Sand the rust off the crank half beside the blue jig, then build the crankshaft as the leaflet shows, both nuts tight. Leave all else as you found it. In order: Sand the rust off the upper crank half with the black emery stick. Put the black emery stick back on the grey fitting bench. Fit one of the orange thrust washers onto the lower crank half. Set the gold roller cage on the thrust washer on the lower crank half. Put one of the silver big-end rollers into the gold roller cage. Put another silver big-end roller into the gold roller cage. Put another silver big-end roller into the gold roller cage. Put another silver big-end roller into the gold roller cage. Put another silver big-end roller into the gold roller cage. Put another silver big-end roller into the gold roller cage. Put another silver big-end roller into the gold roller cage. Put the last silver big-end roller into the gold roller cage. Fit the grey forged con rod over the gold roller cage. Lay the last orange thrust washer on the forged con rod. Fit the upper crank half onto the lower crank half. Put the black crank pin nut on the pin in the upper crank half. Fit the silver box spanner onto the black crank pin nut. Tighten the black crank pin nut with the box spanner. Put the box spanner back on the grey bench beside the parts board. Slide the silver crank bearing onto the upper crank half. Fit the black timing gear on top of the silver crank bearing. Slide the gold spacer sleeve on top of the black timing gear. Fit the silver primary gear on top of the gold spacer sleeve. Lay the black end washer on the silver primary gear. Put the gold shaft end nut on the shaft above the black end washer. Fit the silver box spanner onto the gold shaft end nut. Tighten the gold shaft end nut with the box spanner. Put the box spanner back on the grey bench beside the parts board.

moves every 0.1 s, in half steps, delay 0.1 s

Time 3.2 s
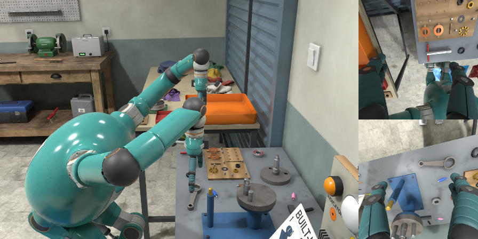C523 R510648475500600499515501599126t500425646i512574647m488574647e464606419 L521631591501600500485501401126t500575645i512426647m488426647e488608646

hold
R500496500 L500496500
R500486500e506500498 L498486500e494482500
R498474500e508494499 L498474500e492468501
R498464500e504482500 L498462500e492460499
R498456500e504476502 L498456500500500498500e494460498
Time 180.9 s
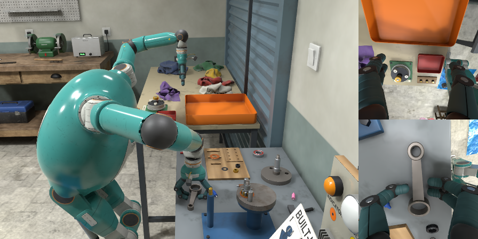C523 R509685494500600500401500517030t500476629i512523631m488523631e487588434 L499622680501600500502500400126t500575645i512426647m488426647e427579689

Rt500503500i500495500m500495500
Ri500495500m500495500
Rt500502500i500495500m500495500
Rt500503500i500495500m500495500
Rt500503500i500495500m500499500
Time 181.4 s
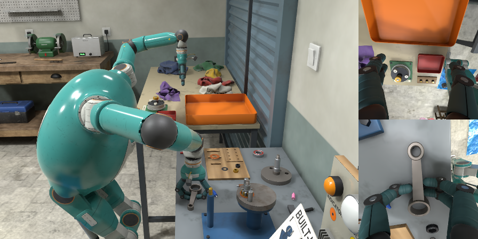C523 R509685494500600500401500517019t500480629i512516631m488516631e487588434 L499622680501600500502500400126t500575645i512426647m488426647e427579689

Rt500499500i500495500
Rt500501499i500499499m500497499
Rt500505497i500496497m500494497
Rt500510495i500494496m500491496
Rt500510495i500493496m500492496
Rt500510495i500492496m500491496
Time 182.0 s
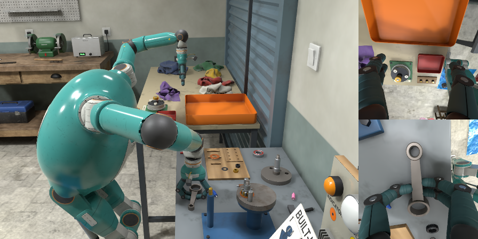C523 R509685494500600500401500517015t500482629i512513630m488514631e487588434 L499622680501600500502500400126t500575645i512426647m488426647e427579689

Rt500510495
Rm500491496
hold
R500492500
R500478500
R509452489500512500500
R522422468500534500500
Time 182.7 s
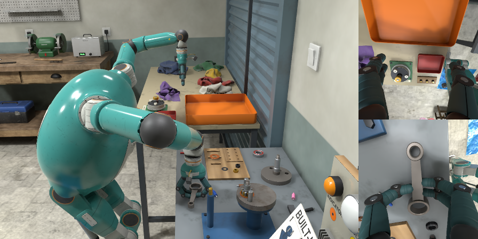C523 R509682494499600500402499518014t500483629i512513630m488514631e486588433 L499622680501600500502500400126t500575645i512426647m488426647e427579689

R536404453502552500500
R540404445502564500500e444460474
R542410441500572500500
R542416441500574500500
R542420441500574502500
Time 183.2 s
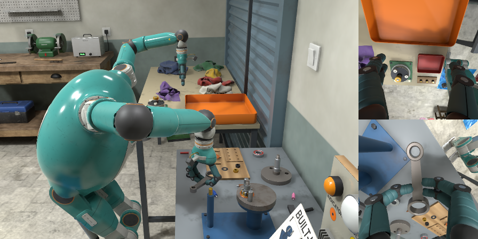C523 R519657480500600501426499567014t500483629i512513630m488514631e472578426 L499622680501600500502500400126t500575645i512426647m488426647e427579689

R545424439500574502500
R549426433500574500500
R554428428500570500500
R549444429500556500500
R542470441498538500500e508490507
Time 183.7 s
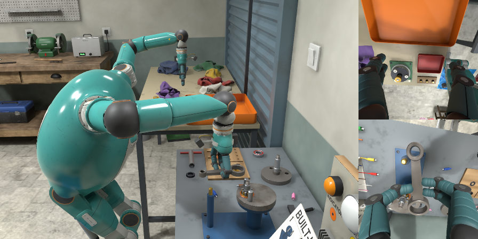C523 R532638462500600502484498599014t500483629i512513630m488514631e467575424 L499622680501600500502500400126t500575645i512426647m488426647e427579689

R529488462498522500500
R513496485
hold
hold
hold
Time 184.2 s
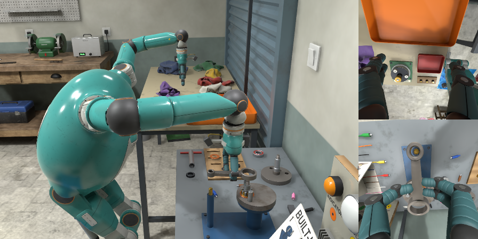C523 R537635455500600501498499600014t500483629i512513630m488514631e468574425 L499622680501600500502500400126t500575645i512426647m488426647e427579689

R500520500498498494500
R500542500499498490500
R498548500
R500538500
R500522500
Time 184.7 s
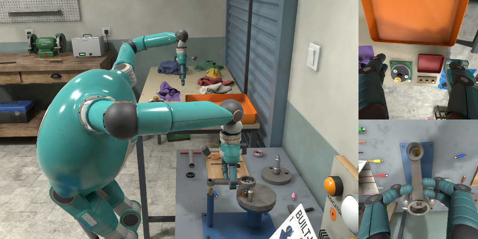C523 R536644455504600500497500600014t500483629i512513630m488514631e467576424 L499622680501600500502500400126t500575645i512426647m488426647e427579689

hold
hold
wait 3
R500500502
R500504502
R500508502i500493497m500490495
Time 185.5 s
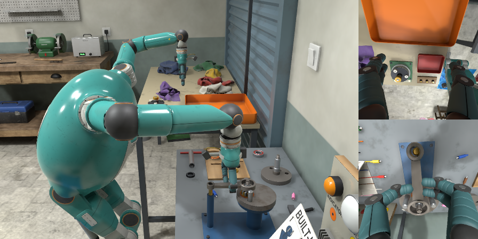C523 R537646455504600501497500600014t500483629i512513630m488514631e467577424 L499622680501600500502500400126t500575645i512426647m488426647e427579689

R500508500
R500510500
R500510500
R498510500
R500508500
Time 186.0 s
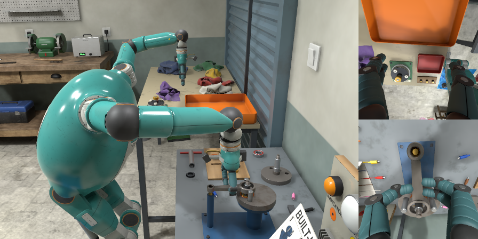C523 R537649455504600501497500600014t500483629i512513630m488514631e467577424 L499622680501600500502500400126t500575645i512426647m488426647e427579689

R500508500
R500510500
R500510500
R500510500
R500508500
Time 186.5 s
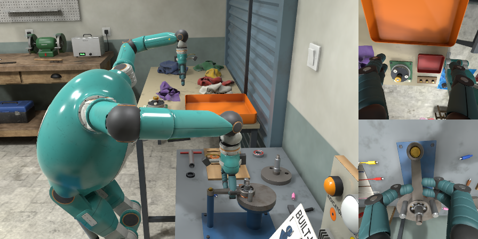C523 R537651455504600501497500600014t500483629i512513630m488514631e468578424 L499622680501600500502500400126t500575645i512426647m488426647e427579689

hold
R498504500
hold
R500498500
hold
hold
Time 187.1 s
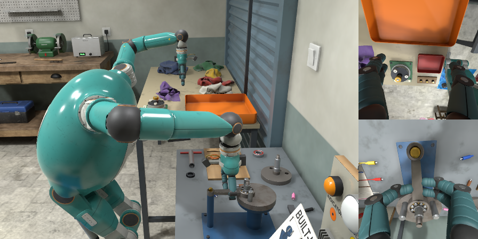C523 R537652455504600501497500600014t500483629i512513630m488514631e468578424 L499622680501600500502500400126t500575645i512426647m488426647e427579689

hold
R500500500
hold
Rt500509495m500491495
Rt500504498i500497499m500496498
Rt500499500i500501500m500501500
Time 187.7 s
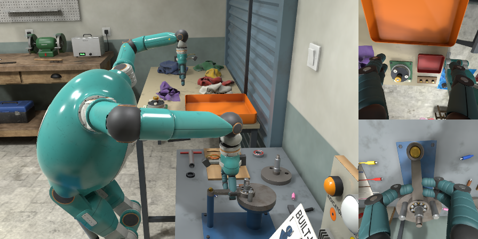C523 R537652455504600501497500600014t500483629i512513630m488514631e468578424 L499622680501600500502500400126t500575645i512426647m488426647e427579689

Rt500498500i500502500m500502500
R500502500t500497500i500503500m500503500
Rt500496500i500504500m500504500
Rt500492500i500509500m500508500
Rt500495500
Rt500498500m500505499
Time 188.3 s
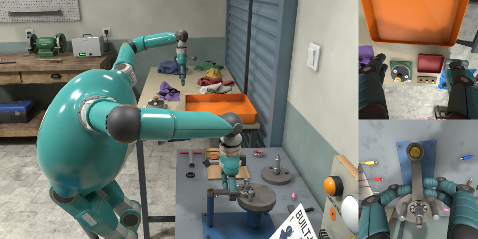C523 R537652455504600501497500600024t500477629i512518630m488519631e468578424 L499622680501600500502500400126t500575645i512426647m488426647e427579689

hold
hold
hold
hold
R500488500
R500472502
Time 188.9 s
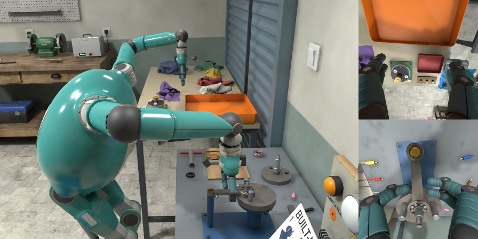C523 R537652455504600501497500600032t500475629i512524630m488524630e468578424 L499622680501600500502500400126t500575645i512426647m488426647e427579689

R499458516500498500500
R497450538500496502500
R499462570500492502500
R499484596500486502500
R500500610500482500500
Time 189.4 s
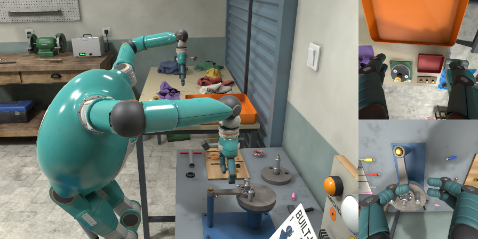C523 R536642466503600501493500600032t500475629i512524630m488524630e470576426 L499622680501600500502500400126t500575645i512426647m488426647e427579689

R498510614500482500500e559488544
R498518614500480502500
R498522614500476502500
R498528612502476502500
R498528612502476502500
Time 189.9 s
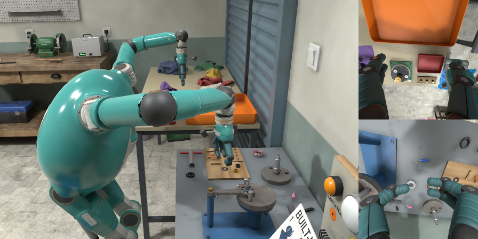C523 R536646497502600500473500596032t500475629i512524630m488524630e487574438 L499622680501600500502500400126t500575645i512426647m488426647e427579689

R498528610500476500500e561504575
R498530610500474500500
R498530610500474500500
R498530612500476502500
R498530610500478502500
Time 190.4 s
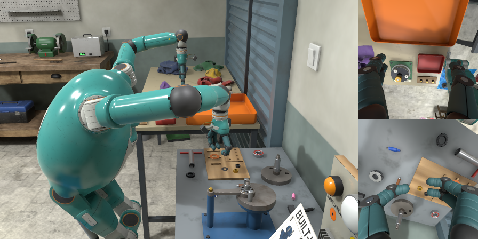C523 R535654527501600500451500587032t500475629i512524630m488524630e503577459 L499622680501600501502500400126t500575645i512426647m488426647e427579689

R496532610500478500500
R496530610502480500500e529522598
R498530610502484500500e521520600
R499524592500488500500
R499518570500492500500
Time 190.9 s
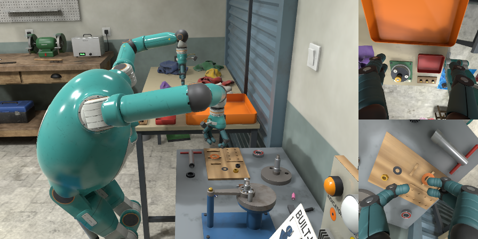C523 R535663557499600500436499577032t500475629i512524630m488524630e513583486 L499622680501600501502500400126t500575645i512426647m488426647e427579689

R499506542500494498500
hold
R500500500
hold
Rt500499500i500501500m500501500
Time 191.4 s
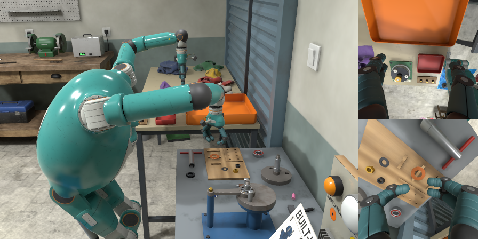C523 R535664565500600500434500575032t500475629i512524630m488524630e514586496 L499622680501600500502500400126t500575645i512426647m488426647e427579689

R500514500t500492500i500508500m500508500
R500534500
R502554500m500506500
R502564502
R500556502
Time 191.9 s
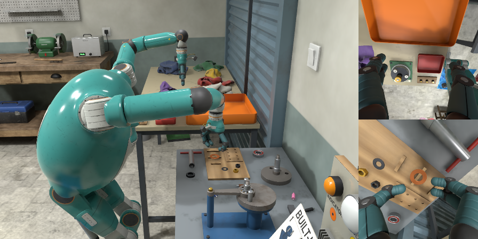C523 R535672565500600500434500575046t500468629i512531631m488531631e514590497 L499622680501600500502500400126t500575645i512426647m488426647e427579689

R500540500
R500526498
R500518500
R500510500
hold
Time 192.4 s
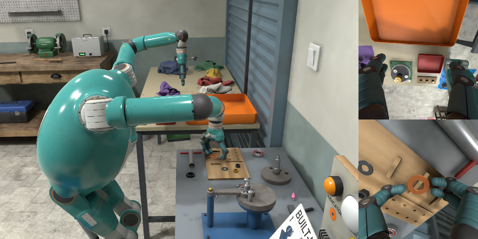C523 R535681565500600500434500575047t500467629i512532631m488531631e515596498 L499622680501600500502500400126t500575645i512426647m488426647e427579689

hold
Rt500501500i500498500m500498500
Rt500504500i500495500m500495500
hold
Rt500505500i500495500m500495500
Rt500506500i500495500m500495500
Ri500495500m500495500
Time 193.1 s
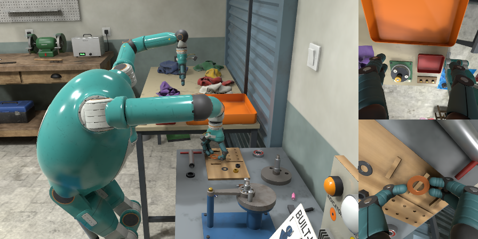C523 R535681565500600500434500575039t500471629i512527631m488527631e515596498 L499622680501600500502500400126t500575645i512426647m488426647e427579689

Ri500495500m500495500
R500502500t500499500i500499500m500499500
Rt500501499i500498499m500499499
Ri500499499
Rt500503499i500497499m500497499
hold
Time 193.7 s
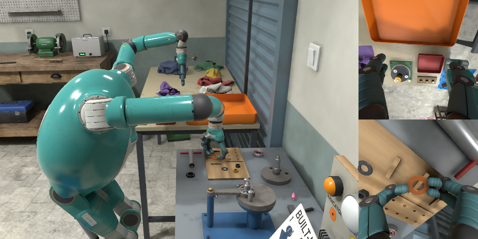C523 R535681565500600500434500575033t500474629i512524630m488523630e515596498 L499622680501600500502500400126t500575645i512426647m488426647e427579689

hold
R500490500
R501474492
R507452462502496500500
R511438429502490500500
R513436409500486500500
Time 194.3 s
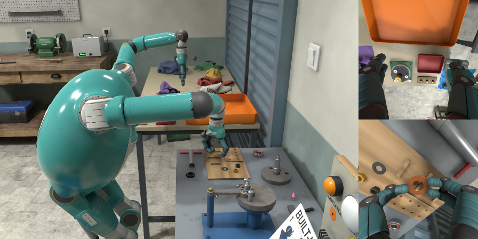C523 R536674559500600500432500573032t500473629i512523630m488523630e515593494 L499622680501600500502500400126t500575645i512426647m488426647e427579689

R513442401498484500500
R514446399500482500500
R514448399500482502500e469466409
R514450397500480502500e464466417
R514452395498478500500e460474419
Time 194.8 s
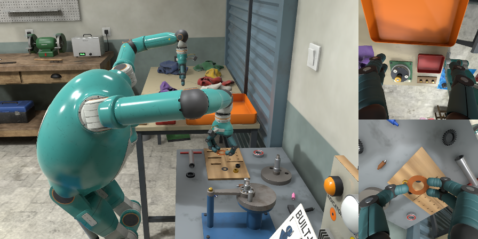C523 R539659532500600501421499562032t500473629i512523630m488523630e509582469 L499622680501600500502500400126t500575645i512426647m488426647e427579689

R514454395498478500500
R516456395500478500500
R514458395500478500500
R514460393498478500500
R514460391498478500500
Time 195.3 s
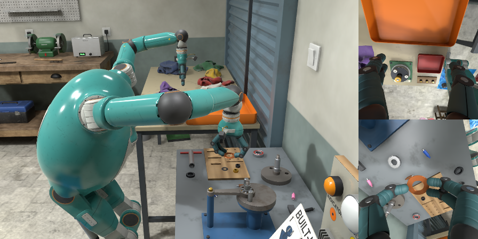C523 R543646503500600501410500544032t500473629i512523630m488523630e496578448 L499622680501600500502500400126t500575645i512426647m488426647e427579689

R516462391500478500500
R516466391500480500500e455492459
R514470391498480500500e457490465
R514474389498482500500
R514482391500486500500
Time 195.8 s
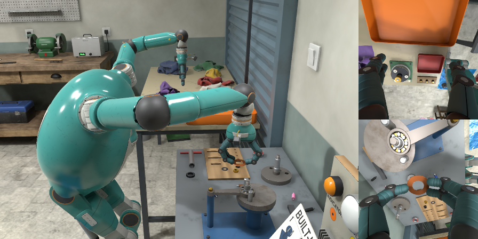C523 R546637473500600501403500526032t500473629i512523630m488523630e484576435 L499622680501600500502500400126t500575645i512426647m488426647e427579689

R513494409500490500500
R509500434498492500500
R505502466
hold
hold
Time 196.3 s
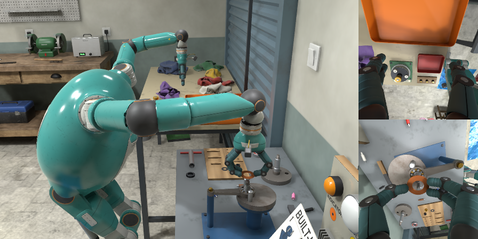C523 R549636455499600501402499519032t500473629i512523630m488523630e478577430 L499622680501600500502500400126t500575645i512426647m488426647e427579689

hold
hold
R502524500500500498500
R504548500
R502554498
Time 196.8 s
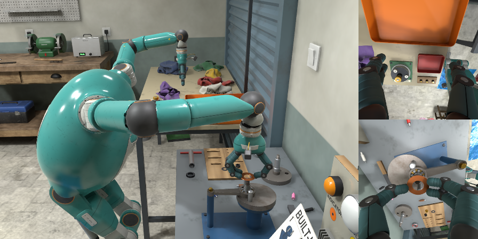C523 R549639455500600500402500519032t500473629i512523630m488523630e478578430 L499622680501600500502500400126t500575645i512426647m488426647e427579689

R500544500
R500526500
hold
R500500500
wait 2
R500502500
R500504500
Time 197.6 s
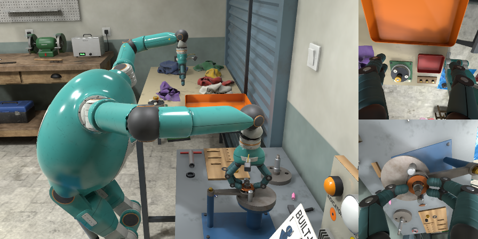C523 R549647455500600500402500519032t500473629i512523630m488523630e479581430 L499622680501600500502500400126t500575645i512426647m488426647e427579689

R500506500
R500508500
R500508500
R500508500
R500506500
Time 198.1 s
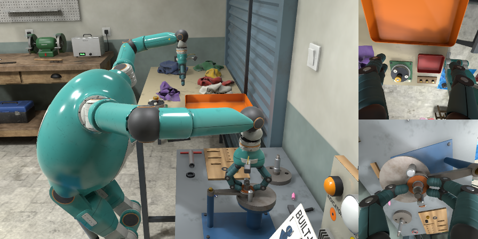C523 R549648455500600500402500519032t500473629i512523630m488523630e479581430 L499622680501600500502500400126t500575645i512426647m488426647e427579689

R500500500
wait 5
Ri500499500m500499500
Rt500502499
Rt500499500i500501500m500501500
Rt500498500i500502500m500502500
Rt500496500i500504500m500503500
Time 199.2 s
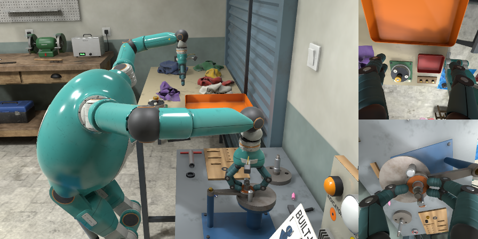C523 R549648455500600500402500519032t500473629i512523630m488523630e479581430 L499622680501600500502500400126t500575645i512426647m488426647e427579689

Rt500495500i500505500m500505500
Rt500494500i500507500m500508500
Rt500497500i500507500m500509500
Ri500504500m500505500
R500488500
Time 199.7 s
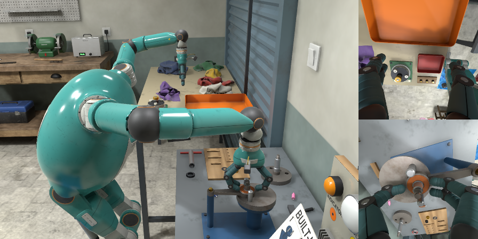C523 R549648455500600500402500519046t500467629i512530630m488530630e479581430 L499622680501600500502500400126t500575645i512426647m488426647e427579689

R500472502
R507452513
R516438529
R530460556
R544500581
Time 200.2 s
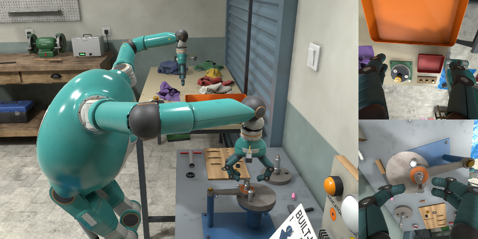C523 R551639458501600501402501519048t500467629i512532630m488532630e481579432 L499622680501600500502500400126t500575645i512426647m488426647e427579689

R546520584
R537520567
R521512538500500500500
R507504513
hold
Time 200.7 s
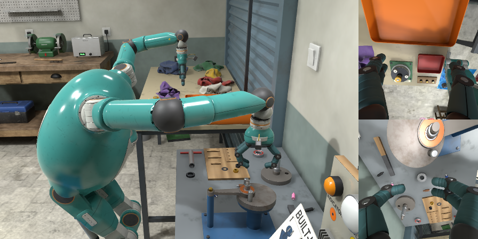C523 R561641476500600500402500519048t500467629i512532630m488532630e494581443 L499622680501600500502500400126t500575645i512426647m488426647e427579689

hold
R500500500
Rt500498504i500503504m500502504
Rt500487512i500513512m500513512
Rt500473516i500529516m500528516
Rt500466512i500536512m500536512
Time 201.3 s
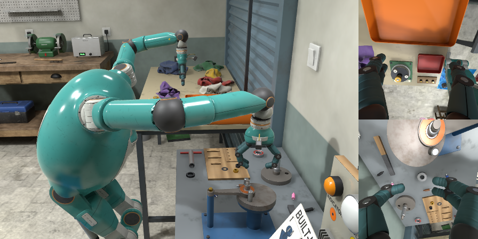C523 R561641476500600500402500519055t500464634i512536635m488536635e494581443 L499622680501600500502500400126t500575645i512426647m488426647e427579689

Rt500474506i500524506m500524506
Rt500484500m500511501
Rt500492499i500506500m500506500
hold
hold
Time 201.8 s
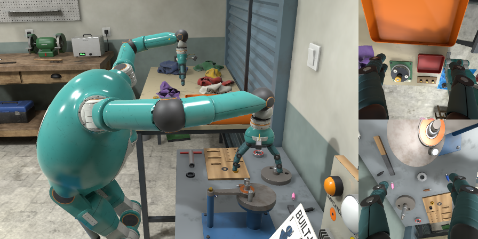C523 R561641476500600500402500519126t500426646i512572647m488572647e494581443 L499622680501600500502500400126t500575645i512426647m488426647e427579689

Rt500499500 B503503500
B511510500
B519517500
B524520500
B521518500
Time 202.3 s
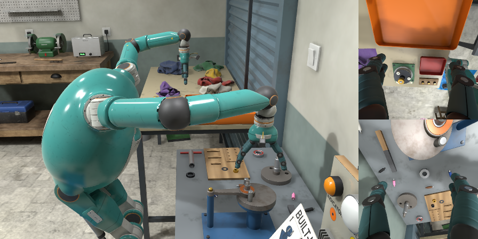C523 R566641481500600500402500519126t500425645i512574647m488574647e498581447 L504621685501600501502501400126t500575645i512426647m488426647e431579693

B512511500
R494498496
hold
hold
hold
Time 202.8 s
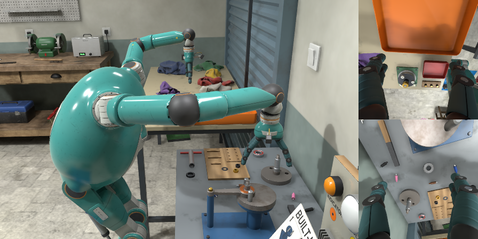C523 R570641485500600500402500519126t500425645i512574647m488574647e504581452 L509621689501600500502500400126t500575645i512426647m488426647e437579699

hold
hold
hold
hold
hold
R509506517500480500500t500505500i500495500m500495500
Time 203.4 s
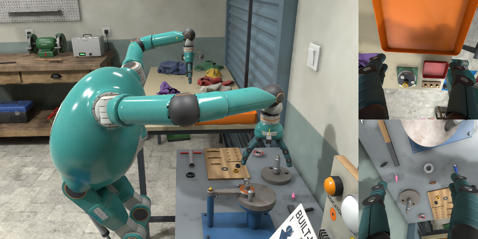C523 R570641485500600500402500519126t500425645i512574647m488574647e503581452 L509622689501600500502500400126t500575645i512426647m488426647e437579698

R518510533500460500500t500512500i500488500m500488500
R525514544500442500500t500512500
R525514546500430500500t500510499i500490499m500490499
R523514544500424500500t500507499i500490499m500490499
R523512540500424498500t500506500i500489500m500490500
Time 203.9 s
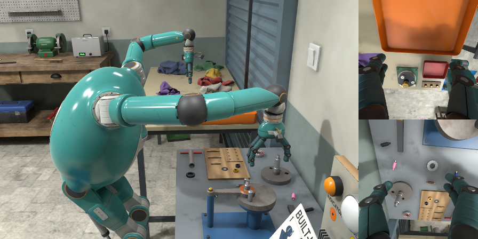C523 R575644494499600500402500478107t500437646i512562647m488562647e509583459 L509622689501600500502500400126t500575645i512426647m488426647e437579698

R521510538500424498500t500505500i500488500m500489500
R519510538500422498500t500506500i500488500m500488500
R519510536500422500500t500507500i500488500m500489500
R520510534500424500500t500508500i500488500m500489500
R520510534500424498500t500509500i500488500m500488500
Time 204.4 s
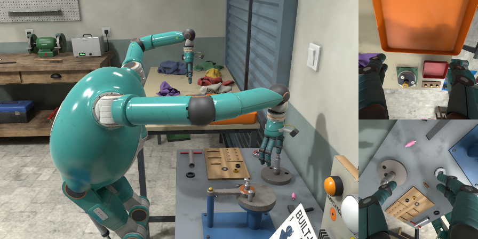C523 R581647504499600500441500419081t500446645i512545647m488545647e516587468 L509622689501600500502500400126t500575645i512426647m488426647e437579698

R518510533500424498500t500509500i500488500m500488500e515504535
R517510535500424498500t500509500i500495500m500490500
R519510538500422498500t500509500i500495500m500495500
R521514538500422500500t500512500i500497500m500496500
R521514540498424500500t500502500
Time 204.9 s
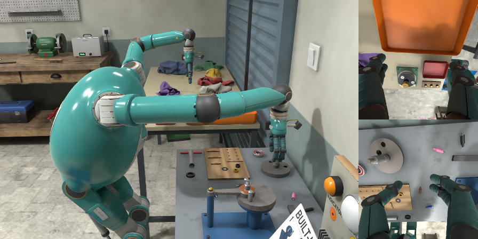C523 R586649513500600500509500400055t500459645i512532647m488531647e520590478 L509622689501600500502500400126t500575645i512426647m488426647e437579698

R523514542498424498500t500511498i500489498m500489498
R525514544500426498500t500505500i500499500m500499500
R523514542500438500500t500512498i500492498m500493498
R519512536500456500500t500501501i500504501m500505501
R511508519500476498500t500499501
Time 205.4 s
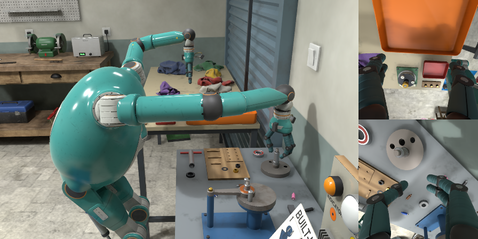C523 R592653525499600500569500428037t500471645i512525646m488525646e524594495 L509622689501600500502500400126t500575645i512426647m488426647e437579698

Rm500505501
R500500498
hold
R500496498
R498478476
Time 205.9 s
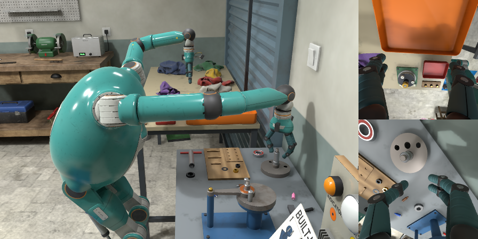C523 R594654527500600500577500436041t500471646i512528647m488529647e524595499 L509622689501600500502500400126t500575645i512426647m488426647e437579698

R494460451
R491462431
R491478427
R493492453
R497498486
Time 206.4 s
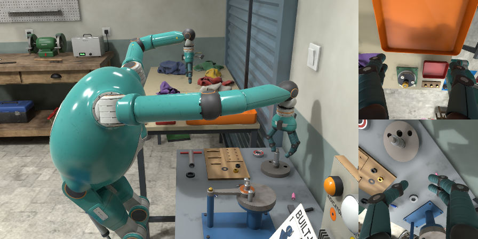C523 R592647514500600500576500435041t500470646i512529647m488529647e522591487 L509622689501600500502500400126t500575645i512426647m488426647e437579698

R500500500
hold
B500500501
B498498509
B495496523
